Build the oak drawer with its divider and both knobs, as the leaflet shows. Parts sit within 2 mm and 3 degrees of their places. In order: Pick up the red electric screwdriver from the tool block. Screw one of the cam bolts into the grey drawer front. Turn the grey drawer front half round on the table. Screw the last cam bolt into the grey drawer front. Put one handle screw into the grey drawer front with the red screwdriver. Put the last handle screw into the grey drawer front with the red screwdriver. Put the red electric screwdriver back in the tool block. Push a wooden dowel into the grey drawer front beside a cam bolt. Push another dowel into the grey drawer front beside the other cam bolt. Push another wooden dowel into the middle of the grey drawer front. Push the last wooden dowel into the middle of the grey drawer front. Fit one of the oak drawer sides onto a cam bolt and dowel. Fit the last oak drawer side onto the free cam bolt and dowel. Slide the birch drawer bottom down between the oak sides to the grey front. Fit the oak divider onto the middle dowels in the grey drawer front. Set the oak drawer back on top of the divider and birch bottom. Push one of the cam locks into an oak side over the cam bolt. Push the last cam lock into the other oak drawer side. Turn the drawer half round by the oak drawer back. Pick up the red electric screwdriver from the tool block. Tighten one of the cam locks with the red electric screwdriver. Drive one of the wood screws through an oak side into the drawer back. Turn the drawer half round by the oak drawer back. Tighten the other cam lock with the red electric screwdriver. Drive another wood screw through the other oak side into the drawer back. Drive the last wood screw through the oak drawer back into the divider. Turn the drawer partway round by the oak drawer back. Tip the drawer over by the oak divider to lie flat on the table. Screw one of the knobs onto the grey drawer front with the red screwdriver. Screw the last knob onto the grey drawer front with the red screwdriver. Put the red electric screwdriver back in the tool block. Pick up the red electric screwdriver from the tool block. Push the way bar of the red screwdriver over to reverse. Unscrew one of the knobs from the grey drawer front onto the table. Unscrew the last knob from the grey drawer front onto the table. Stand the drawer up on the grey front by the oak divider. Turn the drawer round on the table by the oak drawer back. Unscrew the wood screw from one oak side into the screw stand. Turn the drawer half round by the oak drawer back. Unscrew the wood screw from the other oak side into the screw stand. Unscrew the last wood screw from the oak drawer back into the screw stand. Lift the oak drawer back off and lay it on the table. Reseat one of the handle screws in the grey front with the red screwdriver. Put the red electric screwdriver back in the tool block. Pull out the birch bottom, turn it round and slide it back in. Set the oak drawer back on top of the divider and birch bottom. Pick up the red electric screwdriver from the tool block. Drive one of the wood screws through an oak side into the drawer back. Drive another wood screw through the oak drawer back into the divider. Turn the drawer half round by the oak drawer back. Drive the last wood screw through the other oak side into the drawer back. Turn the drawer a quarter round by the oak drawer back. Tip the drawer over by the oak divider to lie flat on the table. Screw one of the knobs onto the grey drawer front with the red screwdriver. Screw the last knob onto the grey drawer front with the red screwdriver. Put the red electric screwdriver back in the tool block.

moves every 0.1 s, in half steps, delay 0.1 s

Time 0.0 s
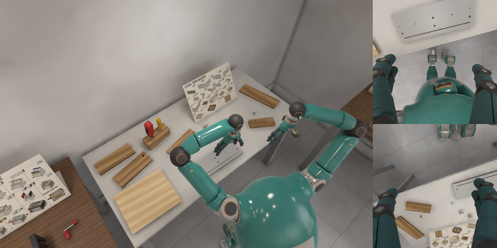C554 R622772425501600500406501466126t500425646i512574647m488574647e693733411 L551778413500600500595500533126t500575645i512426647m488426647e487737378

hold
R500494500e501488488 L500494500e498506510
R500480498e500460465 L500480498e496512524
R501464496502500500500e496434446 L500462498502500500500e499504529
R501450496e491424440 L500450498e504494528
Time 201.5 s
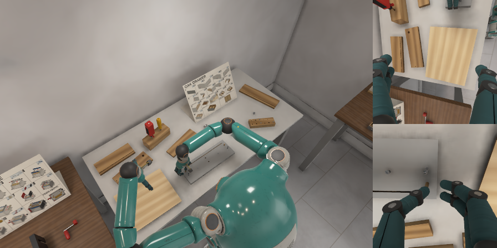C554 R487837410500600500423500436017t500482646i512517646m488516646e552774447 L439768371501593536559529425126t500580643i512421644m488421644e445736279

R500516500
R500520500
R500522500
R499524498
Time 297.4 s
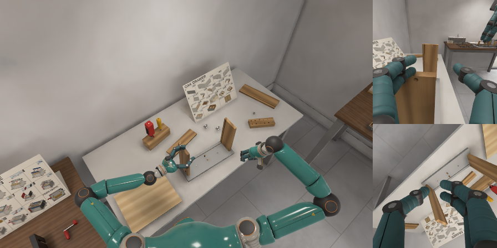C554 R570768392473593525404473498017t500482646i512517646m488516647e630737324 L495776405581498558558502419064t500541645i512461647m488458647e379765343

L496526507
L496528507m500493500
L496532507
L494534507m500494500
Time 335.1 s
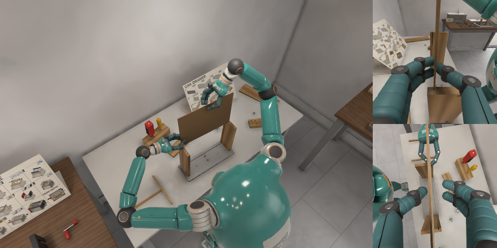C554 R521723443448582477453495588026t500478645i512521647m488521646e601729468 L489771424583526549550502414000t500507644i512494646m488495646e427777324

R562464535478496524500
R575474540480496526500
R588486545481498530500
R598498548481500530500e627544474
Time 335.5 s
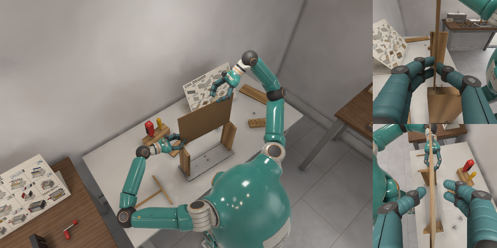C554 R533715450436568464451500587029t500476645i512523647m488523646e615735469 L489771424583526549550502414000t500507644i512494646m488495646e427777324

R601504550481500530500
R592504544483500527500e618514441
R560506526490500518500
R528508513496500509500
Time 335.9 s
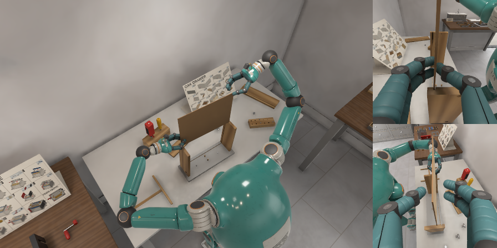C554 R554714460423547457452500587030t500476645i512523647m488523646e642742460 L489771424583526549550502414000t500507644i512494646m488495646e427777324

R513512507497498503500
R513512507497498503500
R517512508497500503500e521496480
R517510508497500503500e515508489
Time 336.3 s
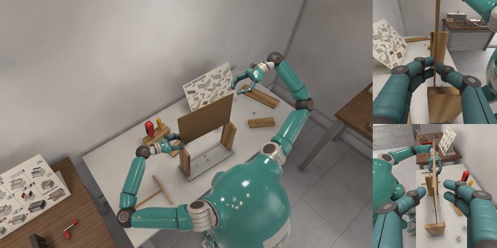C554 R558716462420541455451500587030t500476645i512523647m488523646e650740454 L489772424583526549550502413000t500507644i512494646m488495646e427777324

R517510508497500503500e511518496
R517510508497500505500e510524500
R517514508497500505500e510530502
R513548507e501580523
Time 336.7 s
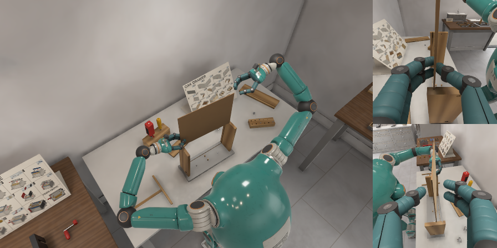C554 R562717464419538455451500587030t500476645i512523647m488523646e653743452 L489771424583526549550503413000t500507644i512494646m488495646e427777324

R509588504500500502500e489634537 Le500500502
R507614506e488656526
R504620501
R501620496500500500500
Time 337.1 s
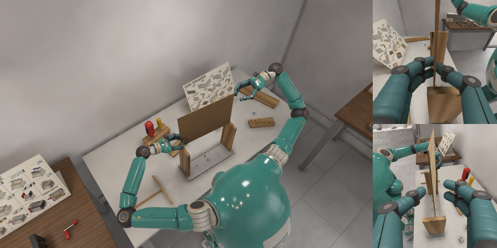C554 R564734465418535454451500587030t500476645i512523647m488523646e652767458 L489772424583526549550502413000t500507644i512494646m488495646e427777324

R500616498
R500590500
R500562500
R500530498
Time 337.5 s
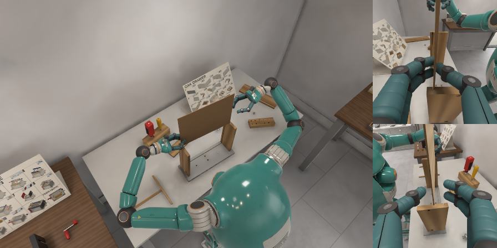C554 R564758465418535454451500587030t500476645i512523647m488523646e653787453 L489771424583526549550502413000t500507644i512494646m488495646e427777324

R500510498
hold
hold
hold
hold
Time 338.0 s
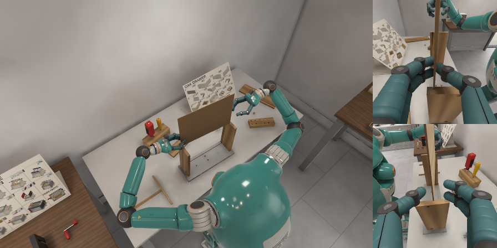C554 R564762465418535454451500587030t500476645i512523647m488523646e654790452 L489771424583526549550502413000t500507644i512494646m488495646e427777324

R495502495
R490506489500502500500
R484512482500504502500
R478514478500504502500
R472514477
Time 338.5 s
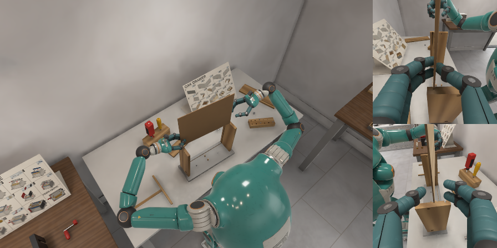C554 R562763463417535455452500588030t500476645i512523647m488523646e654791451 L489771424583526549550502413000t500507644i512494646m488495646e427777324

R472514481
R477510486
R484506490
R491504494
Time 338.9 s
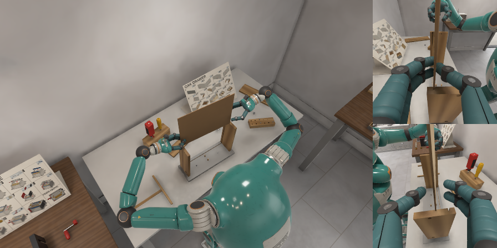C554 R557766459417535456453500588030t500476645i512523647m488523646e653793451 L489771424583526549550502413000t500507644i512494646m488495646e427777324

hold
hold
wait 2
Rt500504500i500496500m500496500
Rt500505500i500495500m500495500
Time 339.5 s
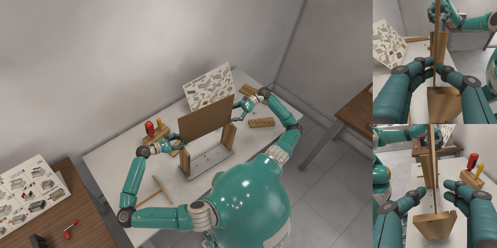C554 R555766458417534456453500588030t500476645i512523647m488523646e653793451 L489771424583526549550502413000t500507644i512494646m488495646e427777324

Rt500505500i500495500
Rt500505500i500495500m500495500
Rt500505500i500495500m500495500
Rt500505500i500495500m500495500
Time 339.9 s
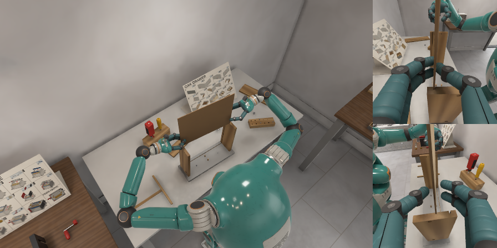C554 R555766458417534456453500588017t500482645i512517647m488517646e653793451 L489771424583526549550502413000t500507644i512494646m488495646e427777324

Rt500505500i500495500m500495500
Rt500505500i500495500m500495500
Rt500505500i500495500m500495500
Rt500505500i500495500m500495500
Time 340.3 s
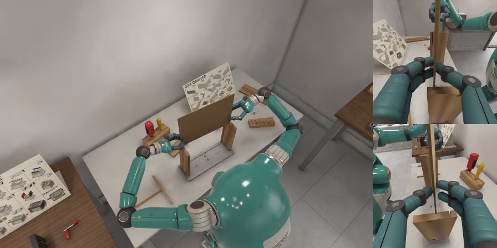C554 R555766458417534456453500588006t500488645i512511647m488511647e653793451 L489771424583526549550502413000t500507644i512494646m488495646e427777324

Rt500505500i500495500m500495500
Rt500500499i500498500m500495500
Rt500508496i500493497m500494497
Rt500525485i500480489m500482490 Lt500464473i500534476
Rt500538472i500470481m500472482
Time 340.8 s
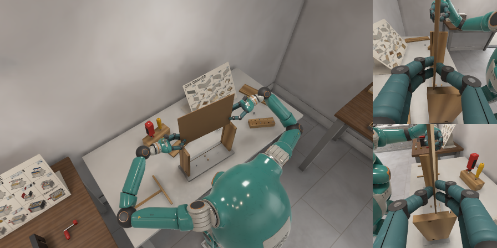C554 R555766458417534456453500588000t500491645i512507647m488507647e653793451 L489771424583526549550502413000t500507644i512494646m488495646e427777324

Rt500539468i500468478m500469479
hold
Rt500538469
Ri500468479
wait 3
R500496500 L498500500500500498500
R500494500500500498500 L498500500503500497500
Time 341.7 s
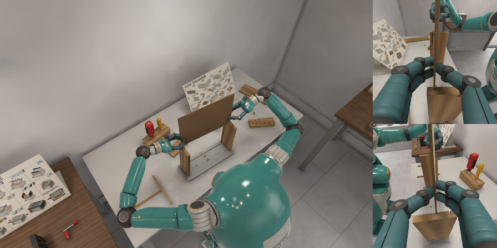C554 R555766458417534456453500588000t500493644i512506646m488506646e653793451 L489771424583526549550502413000t500507644i512494646m488495646e427777324

R500494500
R500494500502500499500
hold
R500498500500500500500
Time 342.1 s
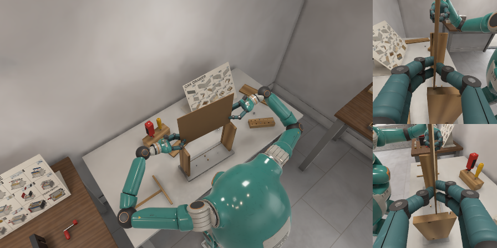C554 R555765458417536457454499589000t500493644i512506646m488506646e653791452 L489771424584524549550503413000t500507644i512494646m488495646e427778324

hold
hold
R497500503500498500500 L499498498500498500500
R494500509500494500500 L499498498500496500500
R491500514500492500500 L498500500500494500500
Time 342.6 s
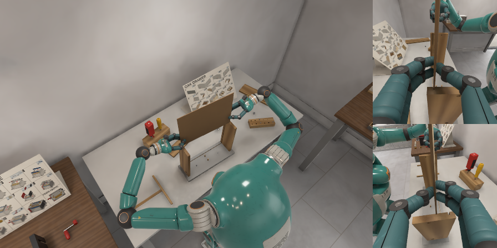C554 R554765458418536456453500588000t500493644i512506646m488506646e653791452 L489771424583524550551503414000t500507644i512494646m488495646e427778324

R488500516500492500500 L498500500500494500500
R488500516500494500500 L497500497500494500500
R489500514500494500500 L497500497500494500500
R489502512500494500500 L499500498500494500500
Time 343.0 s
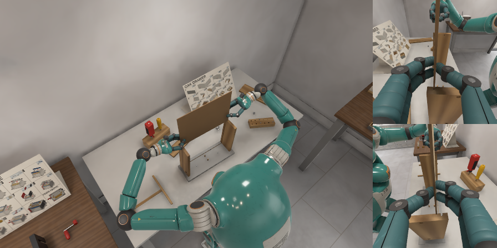C554 R552765462420536452449500586000t500493644i512506646m488506646e649790456 L488771424581525554555503416000t500507644i512494646m488495646e427777321

R491500510500494500500 L499500498500494500500
R494500507
R498500501500498500500
hold
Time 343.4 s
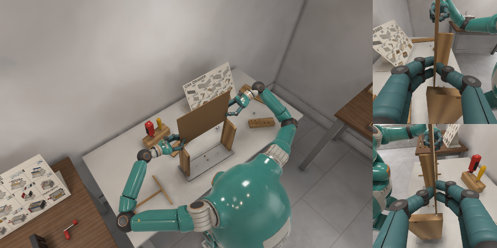C554 R551765464421536450446499584000t500494644i512506646m488506646e646789458 L488771423579525556558503418000t500507644i512494646m488495646e426776319

L498498500
hold
R500504500t500537470m500468479 L500500500500500502500
R502506500500500502500 L502500500499500506500
R502508500497500503500 L502500500496500507500
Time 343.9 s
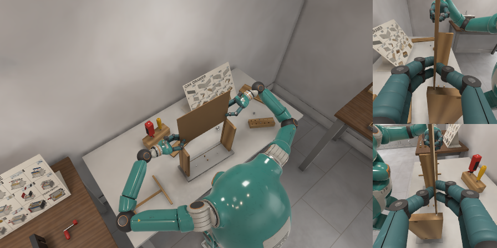C554 R551766463421536449446499584000t500493644i512506646m488506646e646789458 L488772424579526556558503418000t500507644i512494646m488495646e426776319

R502510500497500503500 L502498500496500507500
R502512500497500503500 L501500502496500507500
R502510500 L503500503496500507500
R500510500499498504500 L504500501497500505500
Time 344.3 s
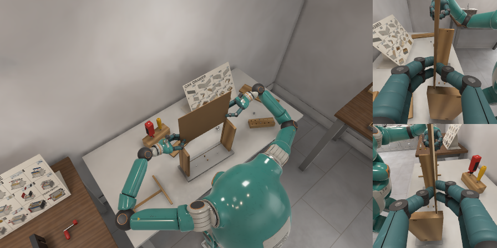C554 R551768464420532449446499584000t500493644i512506646m488506646e646792457 L489772424577531556558504418000t500507644i512495646m488495646e426773321

R500510500499498504500 L504500501497500505500
R500510500497500503500
R500510498497500503500
R500510498497500503500
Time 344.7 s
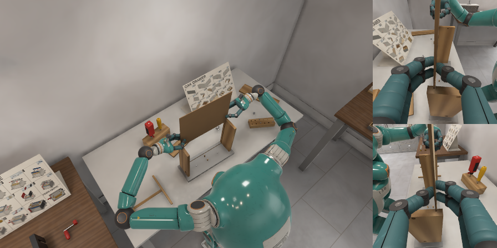C554 R551770464420530449446499584000t500493644i512506646m488506646e646795455 L489772424576535555558504418000t500507644i512495646m488495646e426771321

R500510500499500504500
R502510500499498504500
R502510500497498503500
R500510500
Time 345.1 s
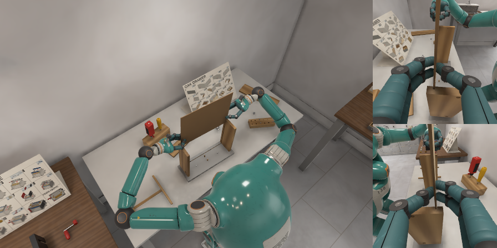C554 R552772464419527448446498584000t500493644i512506646m488506646e647798454 L489772424576535555558504418000t500507644i512495646m488495646e426771322

R500508500498500501500
hold
hold
hold
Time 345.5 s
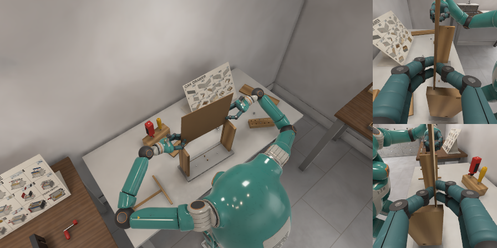C554 R552774464419525448446499584000t500493644i512506646m488506646e646800453 L489772424576535555558504418000t500507644i512495646m488495646e426771322

Rt500521488i500482491m500482491
Rt500499500i500499500m500499500
Rt500499500i500501500m500501500
Rt500498500i500503500m500503500
Rt500498499i500504499m500503499 Lt500465474m500533477
Rt500492500i500509500m500508500
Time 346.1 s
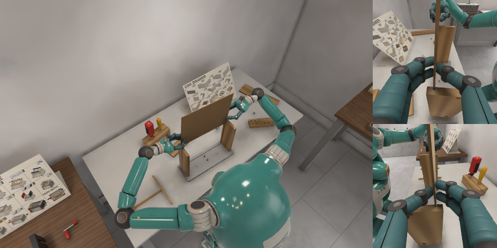C554 R552774464419525448446499584001t500490645i512508647m488509646e646800453 L489772424576535555558504418000t500507644i512495646m488495646e426771322

Rt500489500i500510500m500510500
Rt500491501
hold
hold
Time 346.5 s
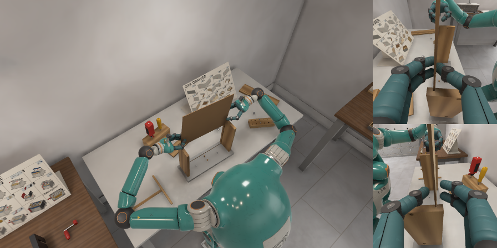C554 R552773464419525448446499584020t500481645i512518646m488517646e646800453 L489772424576535555558504418000t500508644i512495646m488495646e426771322

Ri500501500
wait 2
R511498507
R523494516t500498500i500502500m500503500
R541486526
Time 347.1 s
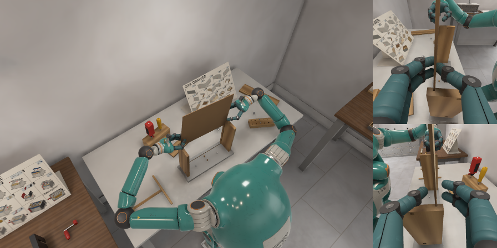C554 R552773465419525448446499584023t500479645i512520646m488519646e647800453 L489772424576535555558504418000t500508644i512495646m488495646e426771322

R549476538t500498500
R537456546503500497500
R517434551503500495500i500501500
R494414552504500493500
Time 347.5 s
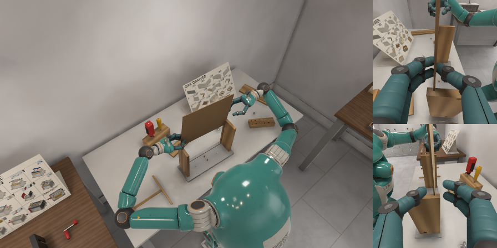C554 R561768472419526448446499584027t500477645i512521646m488522646e648795455 L489772424576535555558504418000t500508644i512495646m488495645e426771322

R478404550506500491500
R472404543507500489500e455400545
R471406536507500489500e450400538
R473404529509500490500e443404532
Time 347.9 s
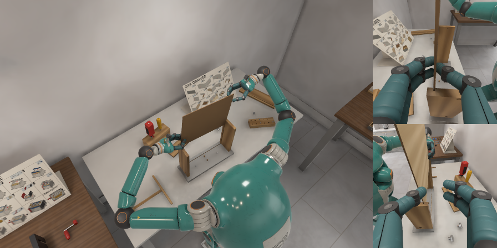C554 R558749483421533449445499584028t500477645i512522646m488522646e639775465 L489772424576535555558504418000t500508644i512495646m488495645e426771322

R473404520509502490500e436410528
R472404504509502488500e434418519
R469398483509502486500
R469400458512502484500
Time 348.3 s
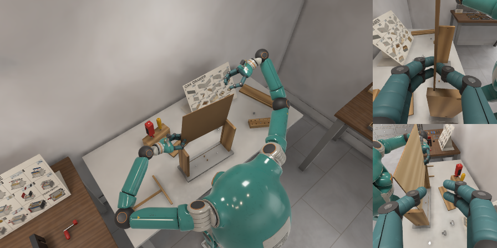C554 R553729487424543451445499584028t500477645i512522646m488522646e626756471 L489772424576535555558504418000t500508644i512495646m488495645e426770322

R473414432512500484500
R479430415509500486500
R480448403509500488500
R477468404509500490500
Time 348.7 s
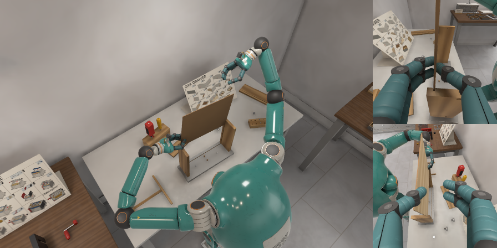C554 R547710474430555455445500584028t500477645i512522646m488522646e615741471 L489772424576535555558504418000t500508644i512495646m488495645e426770322

R466498418506500493500
R452524433503500495500
R440542449504500493500
R436544456507500489500e470504505
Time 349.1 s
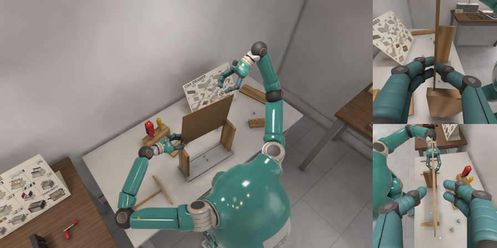C554 R540709456434562458446499584028t500477645i512522646m488522646e612739471 L489772424576535555558504418000t500508644i512495646m488495645e426770322

R439536461510500482500e457486500
R449522465513500480500e448472496
R463510473512500484500
R479508485509500488500
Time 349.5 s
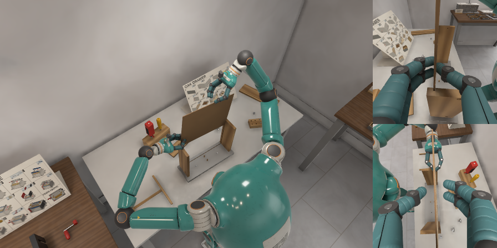C554 R527717448442572463446500584028t500477645i512522646m488522646e603736471 L489772424576535555558504418000t500508644i512495646m488495645e426771322

R491502494
hold
hold
hold
hold
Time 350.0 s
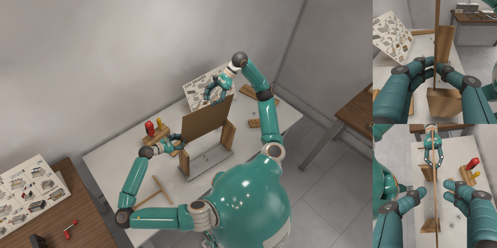C554 R524718446446577466446499584028t500477645i512522646m488522646e599734470 L489772424576535555558504418000t500508644i512495646m488495645e426771322

R500510500
R498520500
R498530500
R499536498
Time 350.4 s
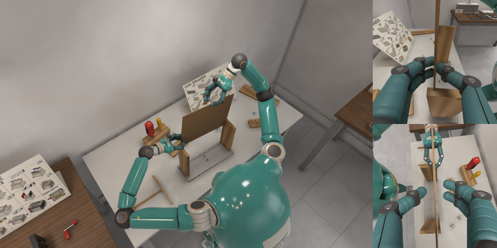C554 R524720446446577466446499584028t500477645i512522646m488522646e600735471 L489772424576535555558504418000t500508644i512495646m488495645e426771322

R500534498
R500524500
R500514500
hold
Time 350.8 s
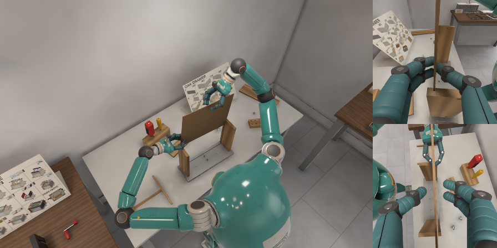C554 R524727446446577466446499584028t500477645i512522646m488522646e602740472 L489772424576535555558504418000t500508644i512495646m488495645e426771322

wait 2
Rt500505500i500496500m500496500
hold
Rt500505500i500496500
Rt500505500i500496500m500496500
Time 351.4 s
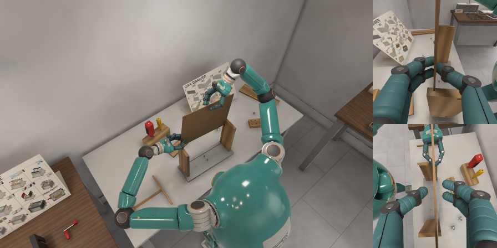C554 R524728446446577466446499584022t500480645i512520646m488520646e602740472 L489772424576535555558504418000t500508644i512495646m488495645e426771322

Rt500505500i500496500m500496500
Rt500505500i500496500m500496500
Rt500505500i500496500m500496500
Rt500505500i500496500m500496500
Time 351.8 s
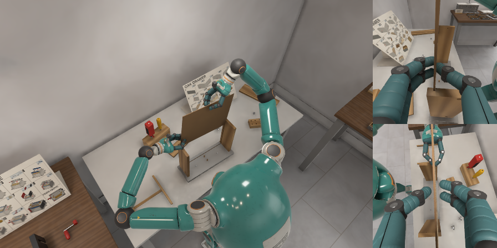C554 R524728446446577466446499584012t500486645i512515646m488516646e602740472 L489772424576535555558504418000t500508644i512495646m488495645e426771322

Rt500505500i500496500m500496500
Rt500505500i500495500m500496500 Li500534475m500533478
Rt500505500i500495500m500496500
Rt500501500i500495500m500496500
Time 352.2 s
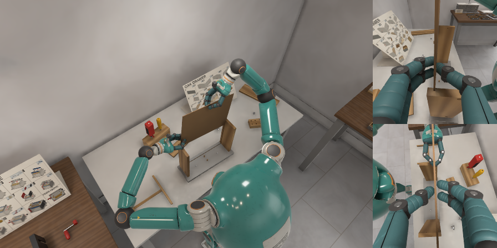C554 R524728446446577466446499584003t500491645i512511646m488512646e602740472 L489772424576535555558504418000t500508644i512495646m488495645e426771322

Rt500499500i500501500m500498500
Rt500517491i500488494m500489495
Rt500533478i500476486m500477487
Rt500541466i500467479m500469480
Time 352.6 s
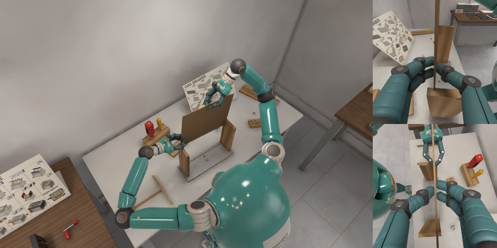C554 R524728446446577466446499584000t500493646i512509646m488509646e602740472 L489772424576535555558504418000t500508644i512495646m488495645e426771322

Rt500539467m500469480
Rt500538468 Lt500480489i500519489m500518490
Lt500501500i500501500m500501500
Rt500537469 Lt500501500i500499500m500499500
Lt500502500i500497500m500497500
Lt500502500i500497500m500497500
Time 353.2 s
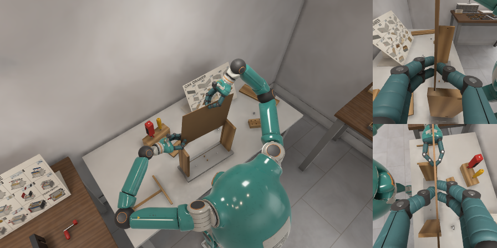C554 R524728446446577466446499584000t500495644i512508646m488508646e602740472 L489772424576535555558504418000t500510645i512493646m488494646e426771322

Lt500506500i500493500m500492500
Lt500507500i500493500
Lt500504500
hold
